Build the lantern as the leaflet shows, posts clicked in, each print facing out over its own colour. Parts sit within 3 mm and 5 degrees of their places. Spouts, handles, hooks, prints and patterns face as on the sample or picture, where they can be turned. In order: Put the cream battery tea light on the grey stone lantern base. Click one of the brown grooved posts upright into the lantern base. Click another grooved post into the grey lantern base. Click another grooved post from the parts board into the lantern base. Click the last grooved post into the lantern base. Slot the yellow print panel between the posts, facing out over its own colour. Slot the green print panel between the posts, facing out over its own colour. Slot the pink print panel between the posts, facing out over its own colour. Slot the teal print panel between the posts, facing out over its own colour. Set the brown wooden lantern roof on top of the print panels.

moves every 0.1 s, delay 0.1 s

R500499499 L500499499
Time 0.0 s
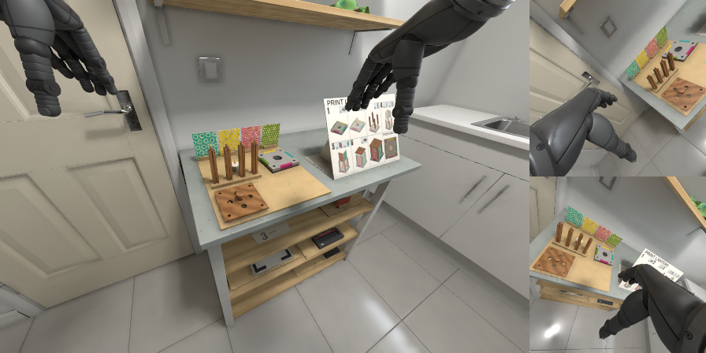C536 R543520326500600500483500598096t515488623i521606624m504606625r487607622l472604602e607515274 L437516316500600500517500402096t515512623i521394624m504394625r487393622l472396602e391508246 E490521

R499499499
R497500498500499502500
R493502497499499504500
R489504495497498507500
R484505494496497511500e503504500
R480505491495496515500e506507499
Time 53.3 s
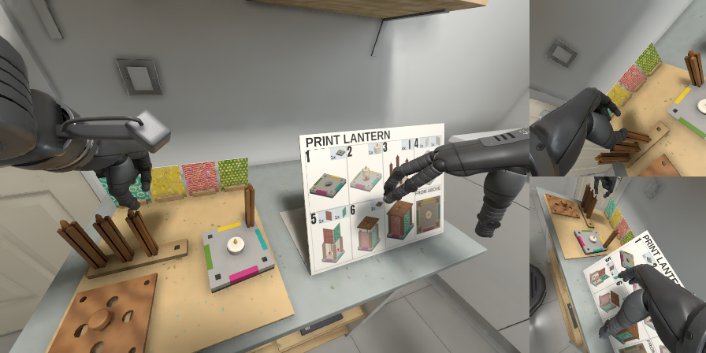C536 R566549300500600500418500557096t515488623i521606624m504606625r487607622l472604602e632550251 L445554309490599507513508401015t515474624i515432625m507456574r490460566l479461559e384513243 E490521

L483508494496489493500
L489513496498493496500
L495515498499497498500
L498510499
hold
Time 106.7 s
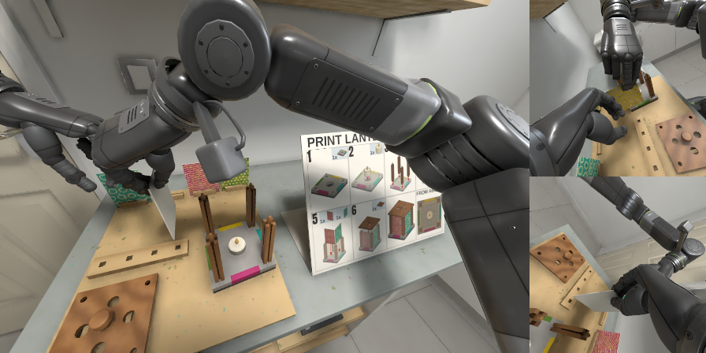C536 R457544306481590539405493470000t515541624i525552626m506554625r490542556l478542551e563523302 L433547309517597485409510460016t516469625i524438626m507437626r490459565l479460559e375540248 E490521

R508485507500521501500
R508485507500521502500e502478487
R508485507499521502500e500478486
R508485507499521501500 Le500498499
R508486507499520501500
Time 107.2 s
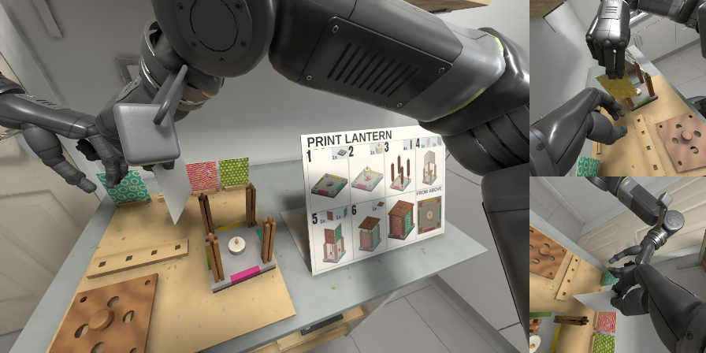C536 R461538310492590542400490502000t515541624i525552626m506554625r490542556l478542551e565513296 L433547309517597485409509460016t516469625i524438626m507437626r490460566l478461560e375540248 E490521

R508485507500520501500
R508486506500521501500
R509486506500521501500
R509487506499521501500
R510488507499520501500
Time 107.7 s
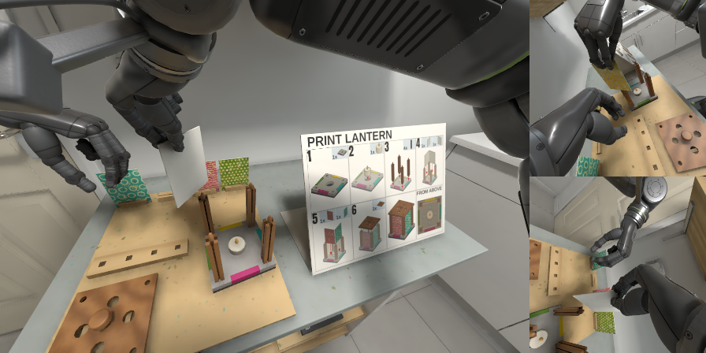C536 R465531314507591541409489540000t515541624i525552626m506554625r490542556l478542551e562504289 L433547309517597485409509460016t516469625i524438626m507437626r490460566l478461560e375539248 E490521

R511490507499521500500e491485487
R512491507499521500500
R512492505499521500500
R513493506499521500500
R514494507499520500500e489497497
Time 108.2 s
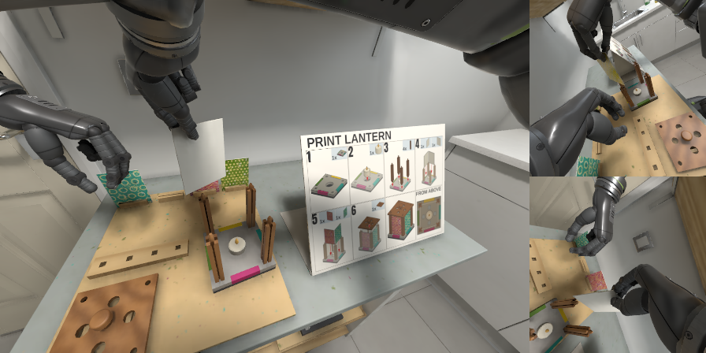C536 R470527317518592535426490566000t515541624i525552626m506554625r490542556l478542551e558497284 L433548309517597485409509460016t516469625i524438626m507437626r490460566l478461560e375540248 E490521

R514494507499520500500e489500500
R514495506499520500500
R512497505499519500500
R511500504500516500500t503518494i496489496m499492496r500501499
R508506503500511500500
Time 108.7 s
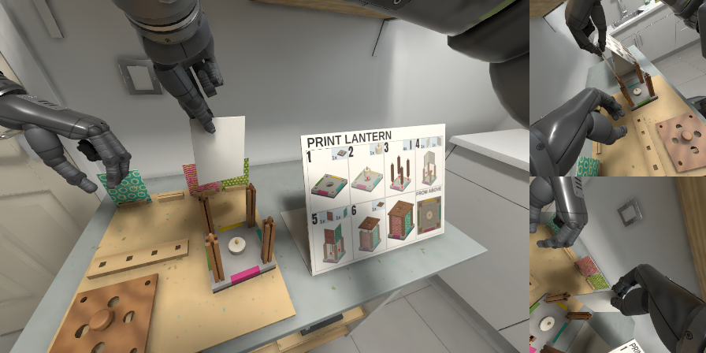C536 R477525320529593524455491589000t515541624i525552626m506554625r490542556l478542551e553496282 L433548309517597485409509460016t516469625i524438626m507437626r490460566l478461560e375540248 E490521

R505512502
R503512501500502500500
R502507500
hold
R501499498
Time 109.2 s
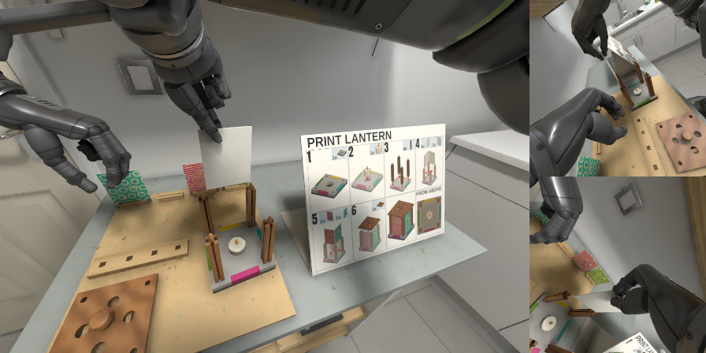C536 R478530321531593522462491592000t514541625i523553626m505554625r490543556l478542551e552497283 L433548309517597485409509460016t516469625i524438626m507437626r490460566l478461560e375540248 E490521

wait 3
R501499499499501501500
R500500499499501502500
R500503499499501502500
R501506499
R502507499
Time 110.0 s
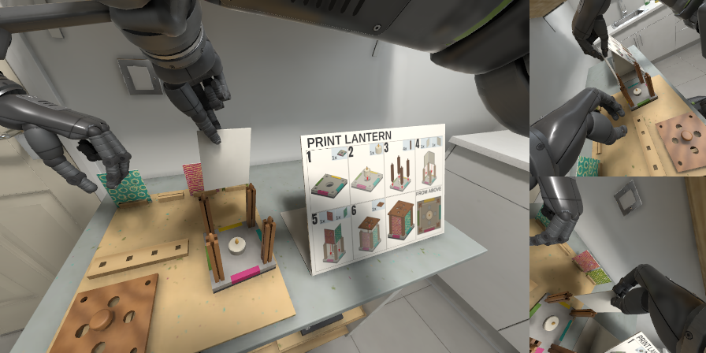C536 R478530321529593520463492592000t514541625i523553626m505554625r490543556l478542551e552497283 L433548309517597485409509460016t516469625i524438626m507437626r490460566l478461560e375540248 E490521

R502506499
hold
hold
hold
R501502499
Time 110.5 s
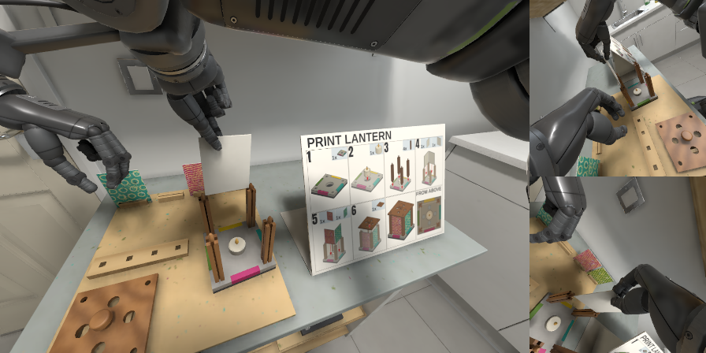C536 R478533321529594520463492592000t514541625i523553626m505554625r490543556l478542551e553498284 L433548309517597485409509460016t516469625i524438626m507437626r490460566l478461560e375540248 E490521

R500504499
R501505499
R501504499501500499500
R500504499501500498500
R498504498502500497500
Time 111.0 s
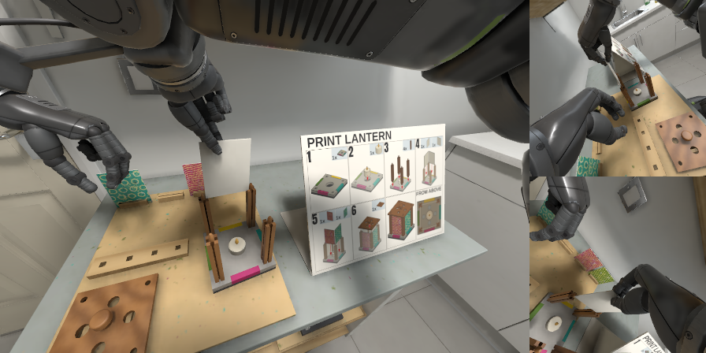C536 R478535321530593521463491592000t514541625i523553626m505554625r490543556l478542551e553498285 L433548309517597485409509460016t516469625i524438626m507437626r490460566l478461560e375540248 E490521

R498504498502500497500t502518492
R498503498
R500502498500500499500
hold
hold
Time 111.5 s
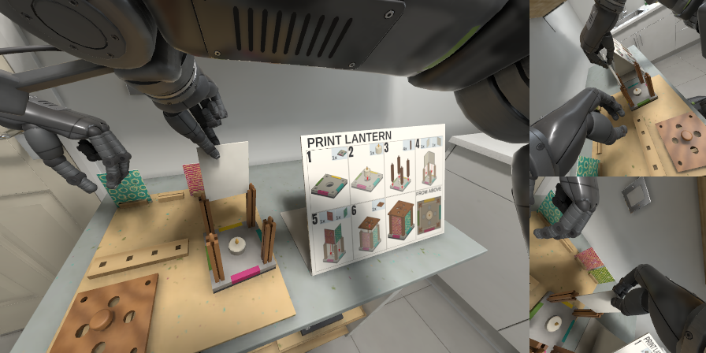C536 R477537320533592522462491592000t514541624i523552626m505554625r490543556l478542551e550498285 L433548309517597485409509460016t516469625i524438626m507437626r490460566l478461560e375540248 E490521

hold
R501507498501500500500
R501516498e498502501
R501526498501501500500
R501530499501501500500
R501533498
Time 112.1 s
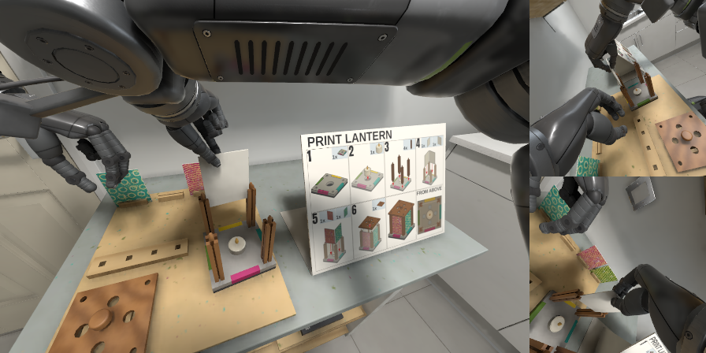C536 R477542320534591523463491592000t514541624i523552626m505554625r490543556l478542551e550499285 L433547309517597485409509460016t516469625i524438626m507437626r490460566l478461560e375539248 E490521

R501534499
R501534499
R501533499e495509508
R501527499
R501521499
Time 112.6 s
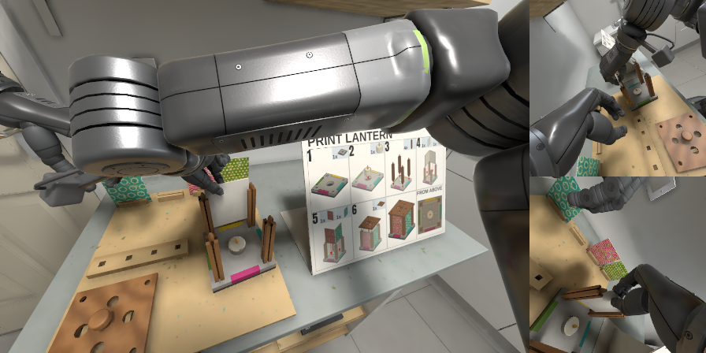C536 R477559320534591523463490592000t514541624i523552626m505554625r490543556l478542551e548504290 L433547309517597485409509460016t516469625i524438626m507437626r490460566l478461560e375539248 E490521

R502512499
hold
hold
R501500499
hold
Rt502509497i499495498m500496498 L503499501500499501500t499499500m500502500
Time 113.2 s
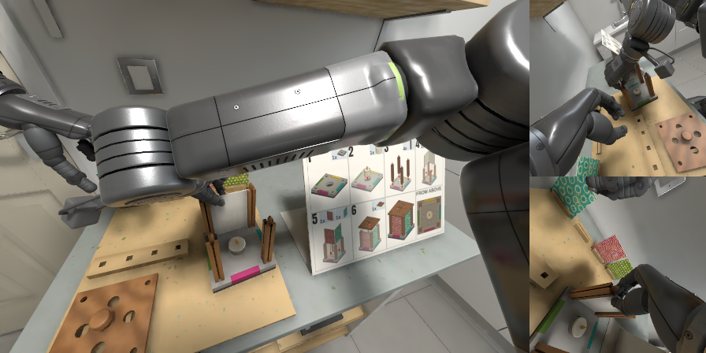C536 R477565320534591523463490592000t514541624i523552626m505554625r490543556l478542551e548506291 L433548309517597485409509460016t516469625i524438626m507437626r490460566l478461560e375540248 E490521

R501499499t501500500i500500501m500499500 L506499505501496501500
R501499499500501501500t500499500i500501500m500501500 L511500511501491501500
Rt500499500i500502500m500502500 L515502517501486502500
R501495499t500499500i500502500m500503500 L519503522501483502500
R502487499t500498500i499503500m500503500 L521503524502481503500
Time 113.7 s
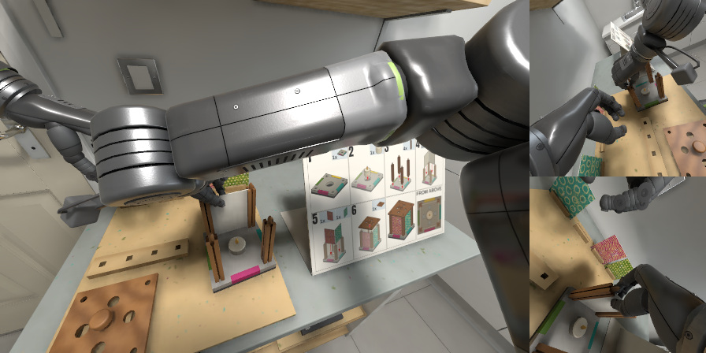C536 R477565320533591523464490593001t513539625i523554626m505556625r490543556l478542551e548506291 L437548315516598488415508448015t515468625i524438626m507439626r490460566l478461560e376539249 E490521

R503478499t501493500i500508500m500507500r500499504l500499503 L523503526502480503500
R504473499t501494500m501505500r500499503 L523502526502480503500
R512472498500500501500i501504499m501502500r500498506l501498506 L523503526502480503500e512487512
R526473497499501503500r500499504l500499503 L523503526502480503500e515485512
R541475495497502505500t501500500l500500503e546494493 L523503526502480503500e516484513
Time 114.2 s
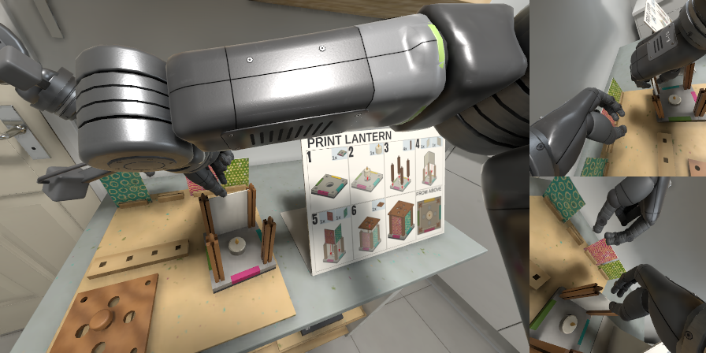C536 R478556320533592523464490593014t514533625i523561626m506562625r490541560l478540555e551503289 L447551327515599495434506425014t515468625i524438626m507439626r490460566l478461560e381534254 E490521

R553477494496503507500r500500502l500500502e557499492 L523504526502480503500e519485515
R558476493496504508500r500500502e562501489 L523502526502480503500
R560477492496504508500r500500502e564507487 L523503526502479503500
R559478494495504507500r500500502l501500501e561511484 L522503526502480502500
R559480496495503507500e560516482 L522504526502480502500
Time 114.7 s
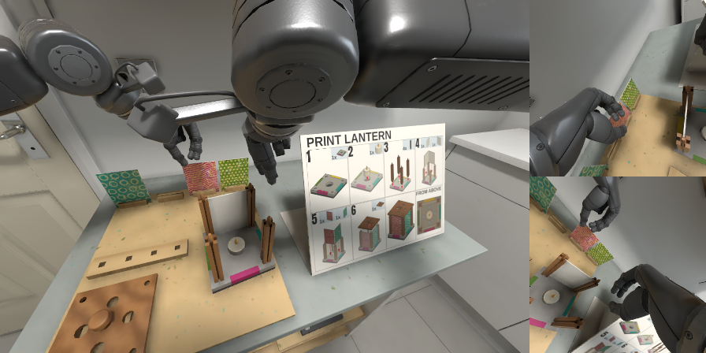C536 R504544316522596516471491595013t515532625i523561625m506561625r490541564l478540558e578502284 L458553341510599502465506406014t515468625i524438626m507439626r490460566l478461560e390526261 E490521

R560481498495504507500 L522504526502480503500
R561482500496504507500l500499501 L523503526502480503500
R562483503495504507500 L522504526502479503500
R561485505495503507500 L521504526501479503500
R558485506495504507500r500500501e537526478 L521504526501480503500
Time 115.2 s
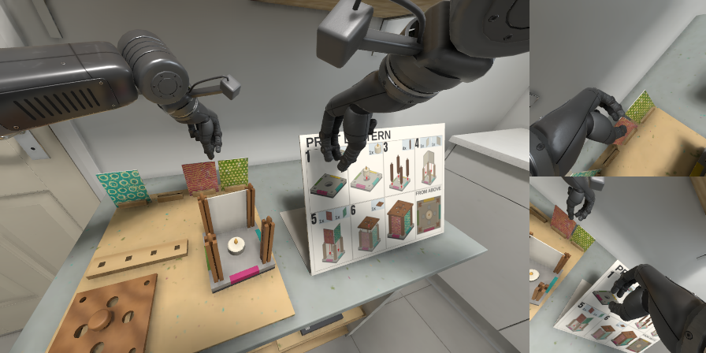C536 R530536316511599508477495597013t515532625i523561625m506561625r490541565l478539560e605513275 L467555354505600507495507400014t515468625i524438626m507439626r490460566l478461560e407519271 E490521

R556486506496504507500 L521505525502481503500
R547487504497503506500 L519507522502483502500
R535490502497502504500e515520493 L515510518502485502500
R520494501e507513499 L509513513501490501500
R508497501499501500500 L503515506501495501500
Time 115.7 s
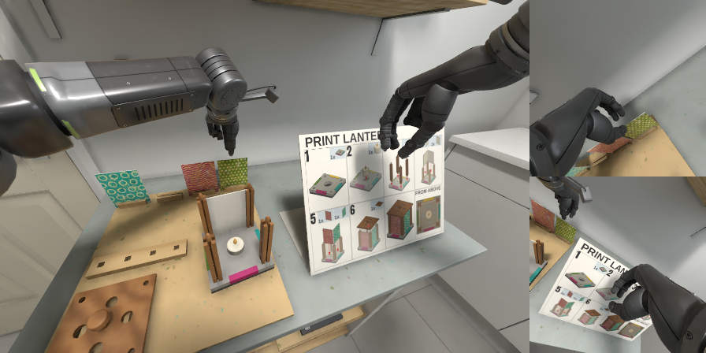C536 R556530319500600500482500598013t515532625i523561625m506561625r490541566l478539560e619525266 L477559366498600509527509404014t515468625i524438626m507439626r490460566l478461560e428519279 E490521

L500512501
hold
hold
L500499499500500500500
hold
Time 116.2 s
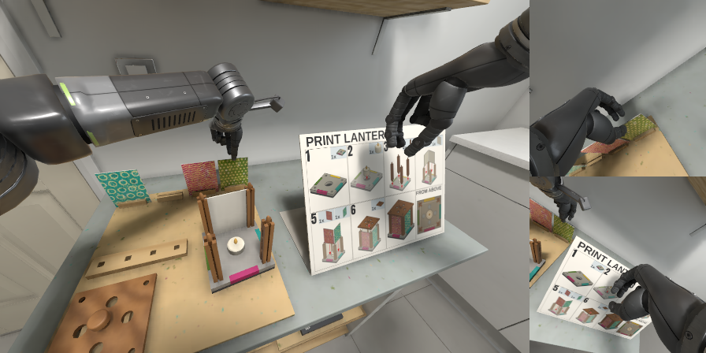C536 R557530319500600500483500599013t515532625i523561625m506561625r490541566l478539560e619526266 L478563367497600509529510405014t515468625i524438626m507439626r490460566l478461560e431521281 E490521

L499499499
hold
hold
R498498498 L498498498
R497498498 L497498498
R496498498 L497498498
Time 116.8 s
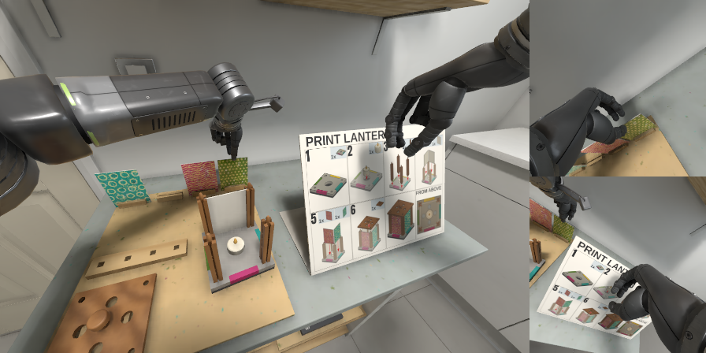C536 R557530319500600500483500599013t515532625i523561625m506561625r490541566l478539560e619526266 L478563367497600509529510405014t515468625i524438626m507439626r490460566l478461560e431521281 E490521

R497499498
hold
hold
hold
L499506499
L499513499t500496500i499504500m500504500e502503503
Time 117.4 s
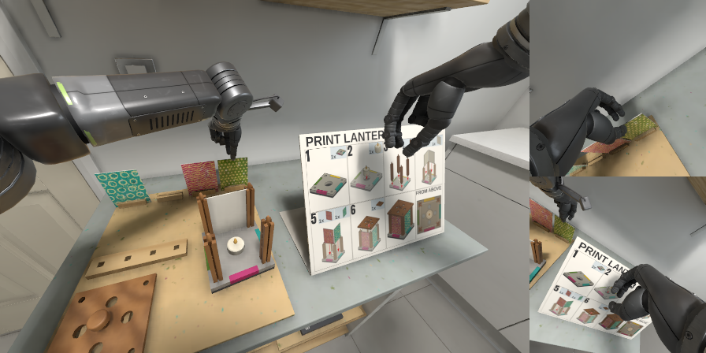C536 R556530319500600500483500599013t515532625i523561625m506561625r490541566l478539560e619526266 L477563367497600509529510405014t515468625i524438626m507439626r490460566l478461560e430521281 E490521

L499517499t500493500i499506500m500507500
L499514499500499499500i500506499m500507499
L499509499t500493499i500506499m500507499
L499504499t500494499i500505500
Lt500498500m499501500
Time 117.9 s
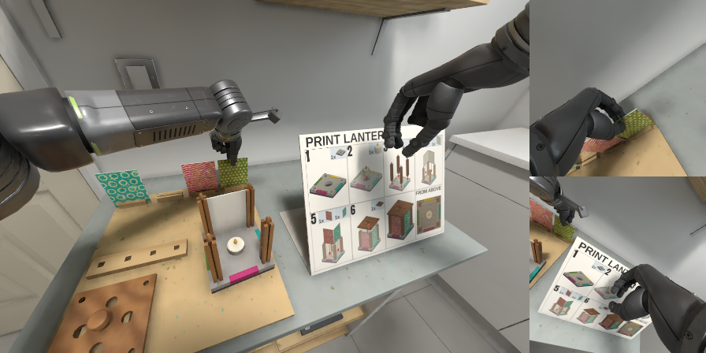C536 R556530319500600500483500599013t515532625i523561625m506561625r490541566l478539560e619526266 L477570367497600509530509405001t515461625i524445625m507446626r490460566l478461560e430523281 E490521

Lt501495499i500500499m499503499
Lt501489496i499503498m499506497r500500498l501499498
L499499499t502482493i498506497m499509495r500500497
L499494499t502482493i498507497m499510495r500500497l501499497
L499488498r500500497
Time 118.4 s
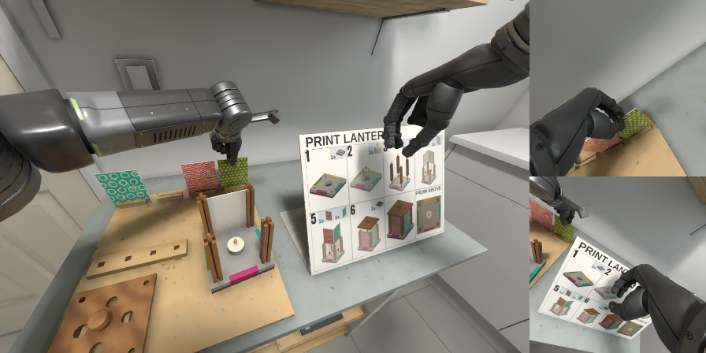C536 R556530319500600500483500599013t515532625i523561625m506561625r490541566l478539560e619526266 L477570367497600509530509405000t515459624i524447625m506447626r490460564l479461558e430523282 E490521

L499482498r500500497l501500498
L500481498r500500497l500500498
L500486499
Lr500499497l500500498
L499498499
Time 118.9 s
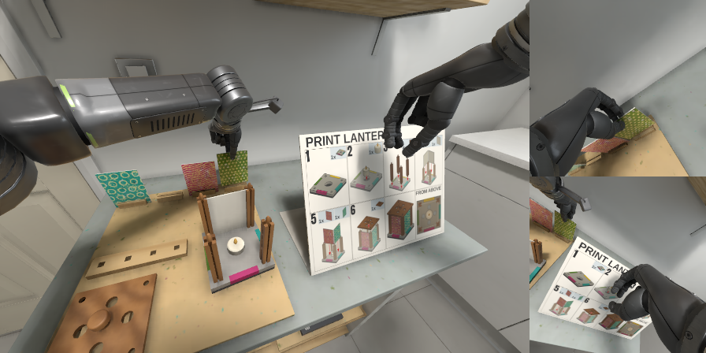C536 R556530319500600500483500599013t515532625i523561625m506561625r490541566l478539560e619526266 L477564367498600509530509405000t515459624i523447625m506448626r490460560l479460555e431521281 E490521

Lr500499497l500499498
hold
L500497496500502500500
L501493493500505500500t501483493r500499499l500499498
L501487487500509500500
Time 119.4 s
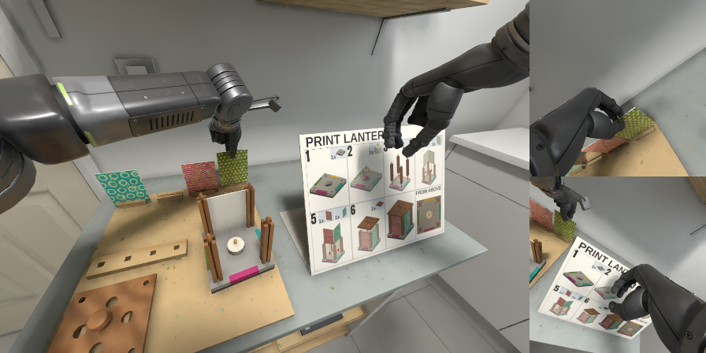C536 R556530319500600500483500599013t515532625i523561625m506561625r490541566l478539560e619526266 L477563367498600509528509405000t515459624i523447625m506448626r490459557l478459552e430521281 E490521

L501482481500514500500
L500478475500518501500e475488486
L499475472501520501500
L497474471500521501500
L497475471500521501500
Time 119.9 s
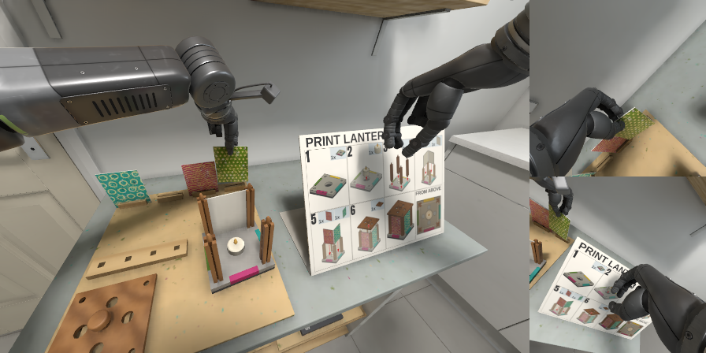C536 R556530319500600500483500599013t515532625i523561625m506561625r490541566l478539560e619526266 L478554357499599510502510401000t515459624i523447625m506448626r490458556l478458551e420516276 E490521

L496476472500521501500
L496475471500521501500
L495474471500521501500
L495474471500521501500e481498487
L495476471500520501500
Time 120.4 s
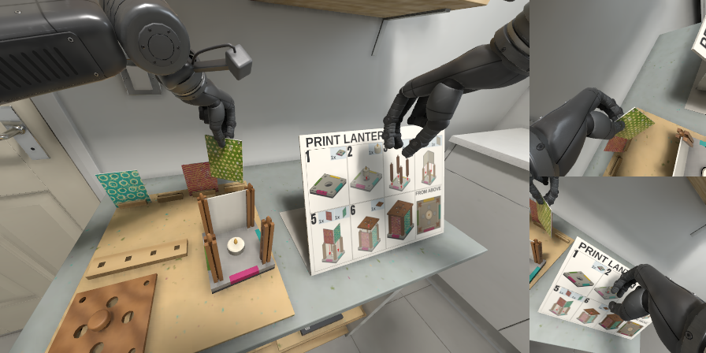C536 R556530319500600500483500599013t515532625i523561625m506561625r490541566l478539560e619526266 L476542343500599511467510406000t515459624i523447625m506448626r490458556l478458551e408515269 E490521

L496477471500521501500
L496478470500521501500
L496480470499521501500
L497482468499521501500
L498485467499521501500
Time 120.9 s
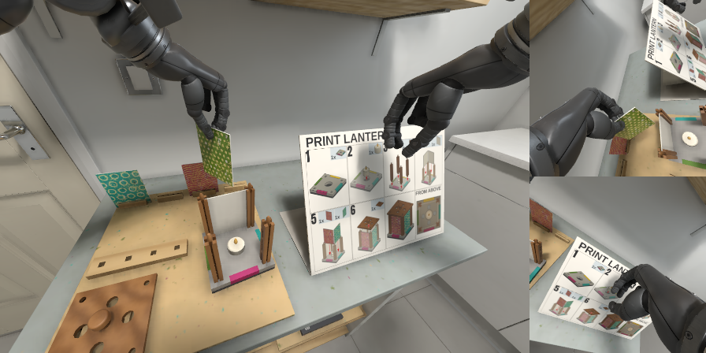C536 R556530319500600500483500599013t515532625i523561625m506561625r490541566l478539560e619526266 L475532329502599510437509423000t515459624i523447625m506448626r490458556l478458551e400516264 E490521

L498487466499521501500e490504494
L499488466499521501500e492503495
L499488465499520501500e494502496
L499490466499520501500e495503498
L499494469499518501500
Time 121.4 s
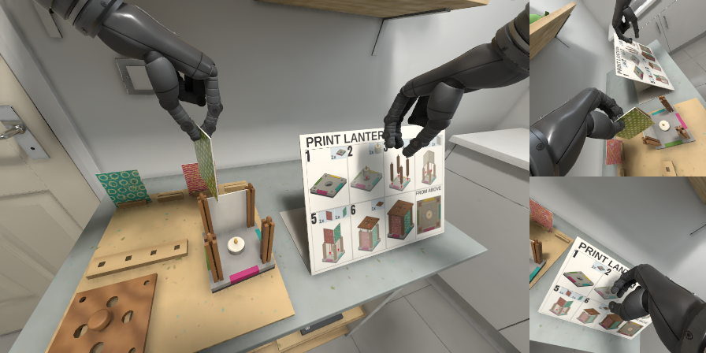C536 R556530319500600500483500599013t515532625i523561625m506561625r490541566l478539560e619526266 L475526315503600509416507447000t515459624i523447625m506448626r490458556l478458551e396518261 E490521

L499499475499515501500
L499505483499510501500
L499511491t500484494i498507497r499499500
L499511496500502500500
L499507498
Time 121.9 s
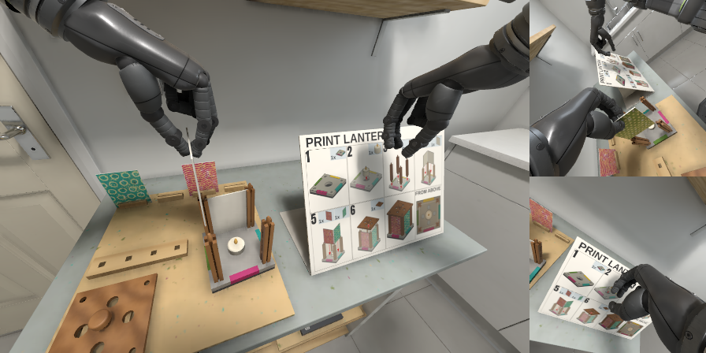C536 R556530319500600500483500599013t515532625i523561625m506561625r490541566l478539560e619526266 L474528305503600507406505466000t514459624i523447625m506448626r490457556l478458551e393521261 E490521

hold
hold
L500499499
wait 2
L500500499
hold
L500500499
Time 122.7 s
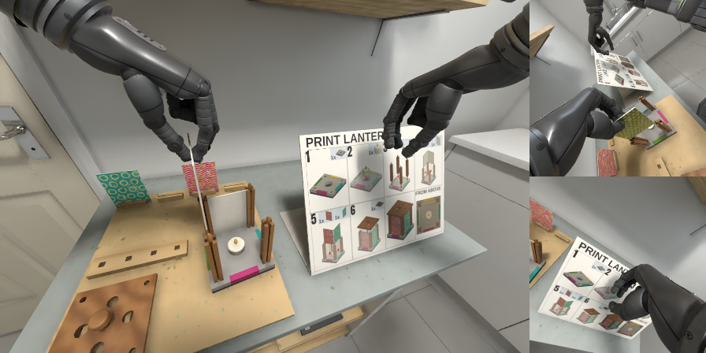C536 R556530319500600500483500599013t515532625i523561625m506561625r490541566l478539560e619526266 L475530305503600507406505467000t514459624i522447625m506448626r489457556l478458551e392522261 E490521

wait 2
L500500500
L500501500499500500500
L500504500
L500505499
L499505499
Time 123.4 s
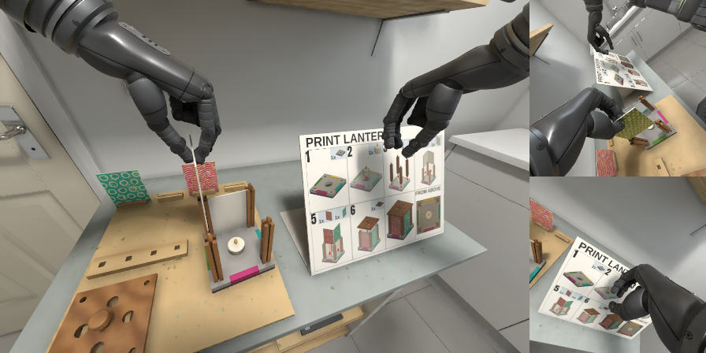C536 R556530319500600500483500599013t515532625i523561625m506561625r490541566l478539560e619526266 L475531305503600506406505467000t514459624i522447625m506448626r489457556l478458551e393522262 E490521

L499504498
hold
hold
hold
L499502499
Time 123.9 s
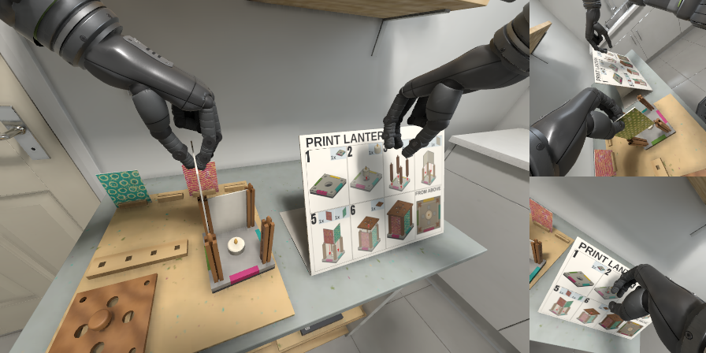C536 R556530319500600500483500599013t515532625i523561625m506561625r490541566l478539560e619526266 L475533305503600506406505467000t514459624i522447625m506448626r489457556l478458551e392523262 E490521

L499505499
L499506499500500499500
L499504500499500499500
L499503501498500499500
L498503502497500499500
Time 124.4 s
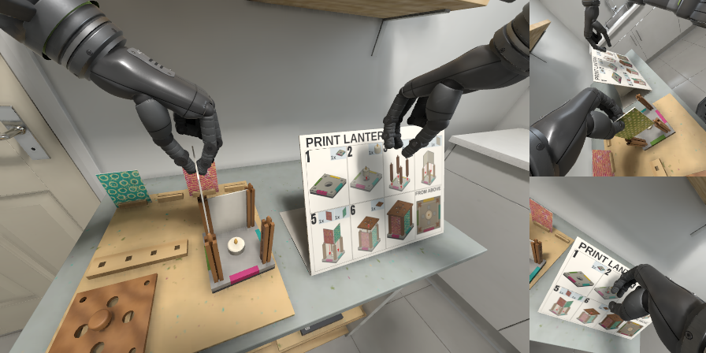C536 R556530319500600500483500599013t515532625i523561625m506561625r490541566l478539560e619526266 L475535305504600505406506467000t514459624i522447625m506448626r489457556l478458551e391525262 E490521

L498504502497500499500
L498504501498500499500
L499502500499500499500t499484494m500510495
L499500499
hold
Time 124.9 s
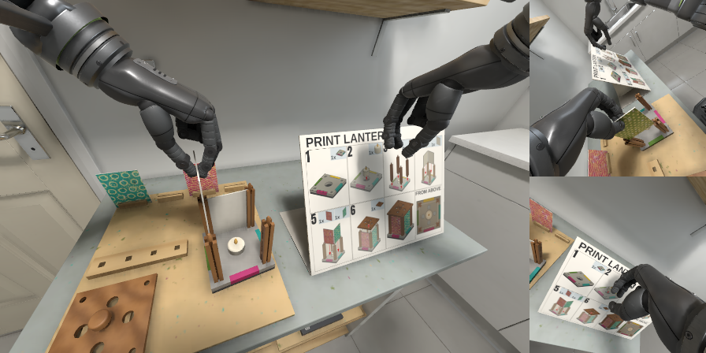C536 R556530319500600500483500599013t515532625i523561625m506561625r490541566l478539560e619526266 L475537306505600502406506466000t514459624i522447625m507448626r489457556l478458551e391527263 E490521

hold
L499507498e496502497
L498516498500499499500
L497526498
L497530499
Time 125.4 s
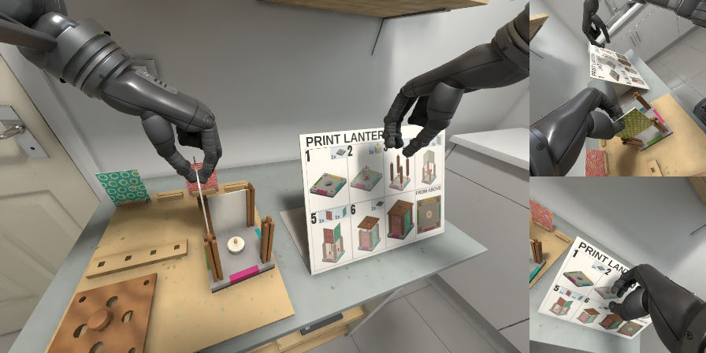C536 R556530319500600500483500599013t515532625i523561625m506561625r490541566l478539560e619526266 L474541306506600502406506466000t514459624i522447625m508448626r489457556l478458551e390527262 E490521

L498534499500500499500
L499533498
L500534498e491516497
L500532499e493512497
L499528499
